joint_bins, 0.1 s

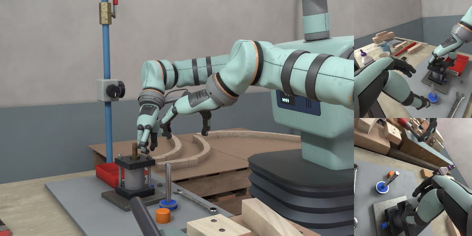R joints 80 46 -64 107 88 -70 45, 493 -7 126, 0 0 -100, 58 81 -1, 11, tips 14 23 90, 14 56 92, 5 37 62. L joints 54 76 -36 130 91 -61 85, 449 130 200, -11 -56 -82, -98 20 0, 60, tips 12 -3 105, 20 -75 105, 6 -76 105. Torso joints 222. Base. Camera 705 865 346, -30 -94 -15, -95 31 0

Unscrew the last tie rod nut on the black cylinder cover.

128 128 128 128 128 128 128 36 128 128 128 128 128 128 128 128 128 128 128 128 128 128 128 128 191 128 128 128 128 128 128 128 128 128 128 128 128 128
